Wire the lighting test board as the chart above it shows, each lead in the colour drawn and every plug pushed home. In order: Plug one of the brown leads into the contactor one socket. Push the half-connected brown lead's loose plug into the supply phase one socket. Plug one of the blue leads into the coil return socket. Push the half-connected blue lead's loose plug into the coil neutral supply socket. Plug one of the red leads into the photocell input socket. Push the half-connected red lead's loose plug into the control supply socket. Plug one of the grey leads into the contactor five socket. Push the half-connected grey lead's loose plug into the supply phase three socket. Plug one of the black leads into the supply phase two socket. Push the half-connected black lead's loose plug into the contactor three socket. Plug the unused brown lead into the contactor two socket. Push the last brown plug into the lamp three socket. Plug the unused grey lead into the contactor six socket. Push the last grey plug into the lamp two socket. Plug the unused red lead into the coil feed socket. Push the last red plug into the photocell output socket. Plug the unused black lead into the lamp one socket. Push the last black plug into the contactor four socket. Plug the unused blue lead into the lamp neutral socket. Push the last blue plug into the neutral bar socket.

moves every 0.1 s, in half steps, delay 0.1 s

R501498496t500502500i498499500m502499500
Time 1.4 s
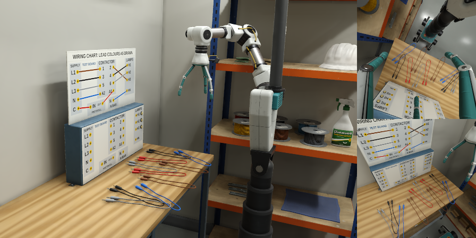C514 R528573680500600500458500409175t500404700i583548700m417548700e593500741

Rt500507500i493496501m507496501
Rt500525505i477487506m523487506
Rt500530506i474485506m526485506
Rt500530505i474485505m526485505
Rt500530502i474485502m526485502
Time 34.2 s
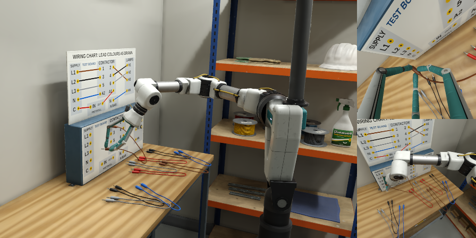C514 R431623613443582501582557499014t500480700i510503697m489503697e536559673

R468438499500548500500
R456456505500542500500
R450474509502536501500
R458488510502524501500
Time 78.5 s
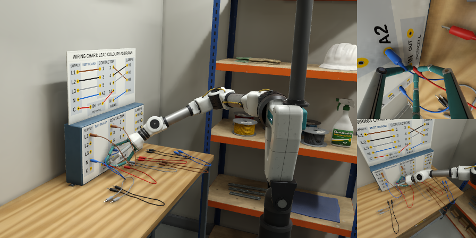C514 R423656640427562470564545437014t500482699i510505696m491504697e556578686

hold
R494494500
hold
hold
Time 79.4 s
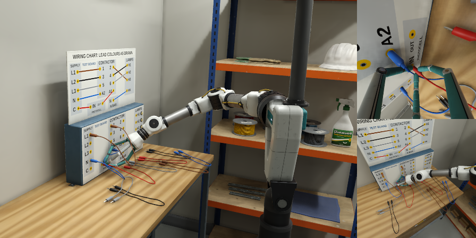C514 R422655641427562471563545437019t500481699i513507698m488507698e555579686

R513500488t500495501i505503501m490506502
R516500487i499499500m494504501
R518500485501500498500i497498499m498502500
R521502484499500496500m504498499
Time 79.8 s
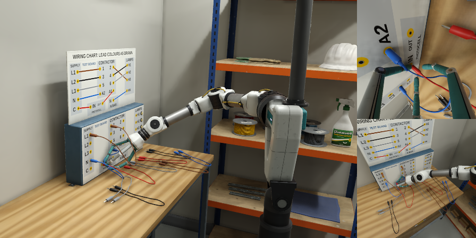C514 R424656639427562471563545437037t500477700i520512700m476514701e556577687

R523500485t500501500m505497499
R517500489
Rt500502500m502498500
Rt500502499
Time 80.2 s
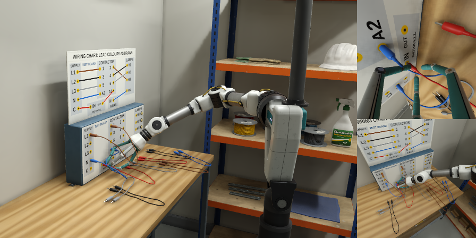C514 R426657638428563470564544437033t500476700i519511700m480512700e556576687

hold
Rt500503499
R504496495
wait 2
R505496493
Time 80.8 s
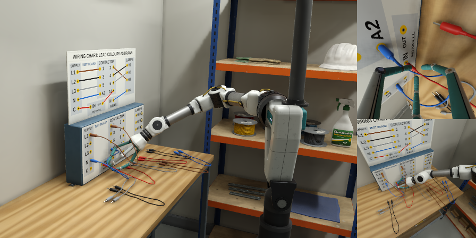C514 R427657638428563470564544437031t500478699i519511700m481511700e557576687

R503496491
hold
R503496492
hold
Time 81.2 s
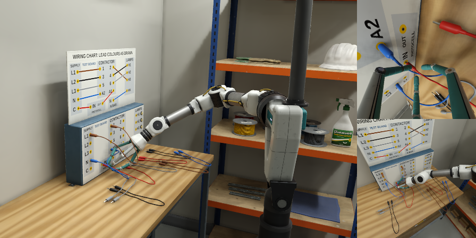C514 R427656638428563470564544437031t500478699i519511700m481511700e556576687

hold
Ri483490497m518490497
hold
Ri484491497m516491497
hold
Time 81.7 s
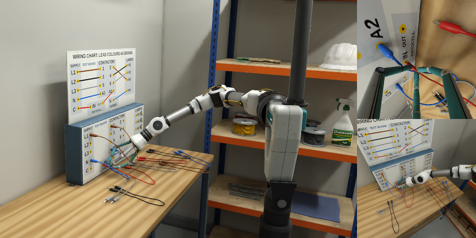C514 R427656637428563470564544437012t500478699i507504698m494504698e556575687

hold
R501496496
hold
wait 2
R494496500
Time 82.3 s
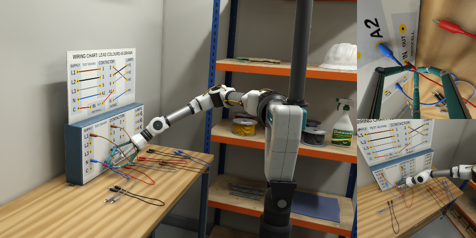C514 R427656637428563470564544437011t500478699i506504698m494503699e557575687

R484494503
R476494506
R472494507m506496497
R474494507
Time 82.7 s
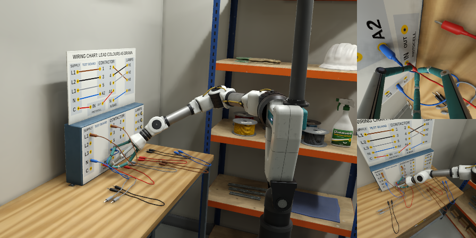C514 R426656638429563470565543437012t500481699i506507699m494506699e556576687

Ri493493497m507493497
Ri489485494m512486494
Ri485478491m517480490
Ri485474489m517477489
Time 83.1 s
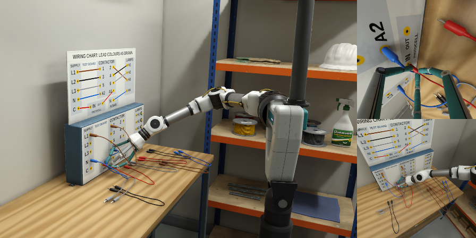C514 R425656639429563470565543437012t500481699i505507698m494507699e555578686

Ri486473488m517478488
Ri484476488m518481488
hold
hold
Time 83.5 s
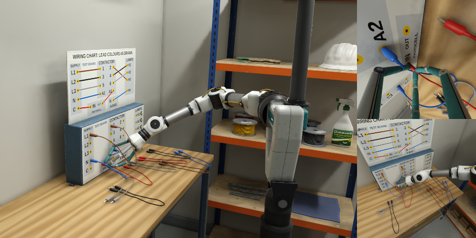C514 R425656639428563470565543437010t500475700i504499697m495499697e555578686

hold
hold
R484494503
R482496502
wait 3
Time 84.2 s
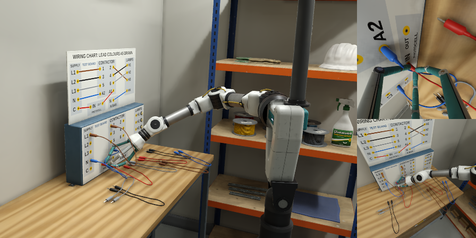C514 R425656639428563470564544437010t500475699i504499697m495499697e555578686

R487496502t500506500i516513503m485513503
R492496499t500507500i519515503m483515503
R497496497t500507500i520516503m482516503
R513498488i507506501m487511502
R519496488i498498500m500499500
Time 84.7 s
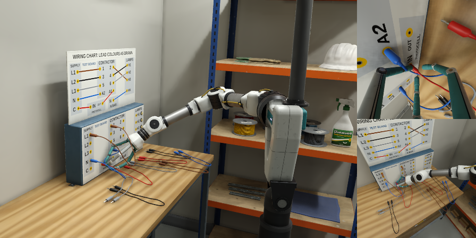C514 R423656640428562471564544437035t500481700i522515700m478514700e555578686

R522490491i495495500m505495500
R536476500i496496500m507494500
R548458509501498498500m504497500
R557444512503498497500t500499500
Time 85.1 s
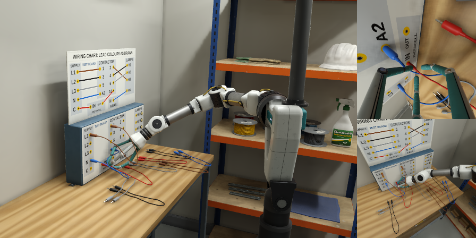C514 R427655639428563470564544437026t500483700i518510700m482511700e557576687

R557440506505496491500t500498500
R548440496513494481500t500497500e518446509
R540446489519492471500e491438497
R533444485524492464500
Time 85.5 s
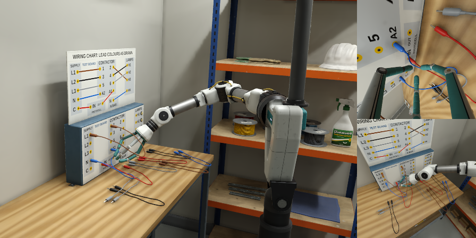C514 R436645640434570472569542441027t500480700i518510700m482510700e564566690

R535444481525490460500
R537442481528490459500
R535442481528490459500
R535442481528490459500
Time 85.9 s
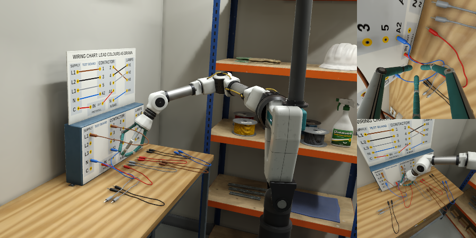C514 R442639639450584479579535450027t500480700i518510700m482510700e560558688

R535442479528490459500
R535442479528490459500
R534442476528490459500
R534444478527490461500
